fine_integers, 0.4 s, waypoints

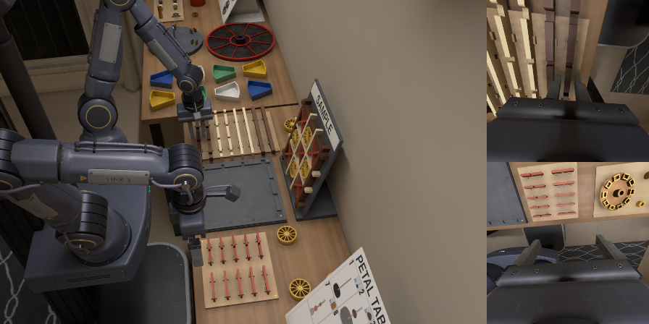R 322 -307 238, 0 0 -100, 0 -100 0, 110. L 341 269 27, 0 0 -100, -100 0 0, 26. Base. Camera 372 -904 1073, 7 69 -72, 99 -13 -3
32239,-30737,23848,-31408,0,32,11000,34097,26850,2700,22255,-22150,52,2582,0,0,0

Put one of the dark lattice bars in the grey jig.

32233,-30731,23851,-31412,0,19,11000,34086,26870,2440,22271,-22145,56,2581,2,-9,-2
